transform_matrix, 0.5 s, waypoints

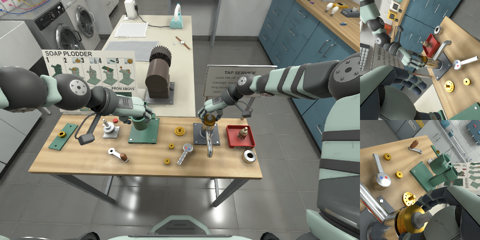R 524 -124 121, 0 1 -100, 2 100 1, 41, tips 13 12 104, 20 66 105, 5 67 105, -9 34 50. L 415 129 260, 28 7 -96, -24 97 0, 40, tips 13 -13 105, 20 -65 105, 5 -66 105, -8 -33 55. Base. Head 0 53. Camera 128 0 644, 60 0 -80, 0 -100 0
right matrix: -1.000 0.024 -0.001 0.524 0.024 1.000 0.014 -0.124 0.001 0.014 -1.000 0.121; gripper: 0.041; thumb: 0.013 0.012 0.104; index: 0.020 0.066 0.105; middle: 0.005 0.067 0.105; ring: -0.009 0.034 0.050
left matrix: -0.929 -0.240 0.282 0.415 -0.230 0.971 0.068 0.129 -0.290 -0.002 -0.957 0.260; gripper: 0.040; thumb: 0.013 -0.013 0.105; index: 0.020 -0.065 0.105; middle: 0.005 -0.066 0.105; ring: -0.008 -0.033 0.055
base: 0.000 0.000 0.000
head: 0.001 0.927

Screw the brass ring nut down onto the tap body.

right matrix: -0.803 0.596 0.004 0.525 0.596 0.803 0.013 -0.122 0.005 0.013 -1.000 0.122; gripper: 0.026; thumb: 0.014 0.033 0.100; index: 0.019 0.056 0.104; middle: 0.005 0.055 0.102; ring: -0.009 0.035 0.048
left matrix: -0.929 -0.242 0.281 0.415 -0.232 0.970 0.070 0.128 -0.289 0.000 -0.957 0.260; gripper: 0.041; thumb: 0.012 -0.012 0.105; ring: -0.008 -0.033 0.054
base: -0.001 0.000 0.000
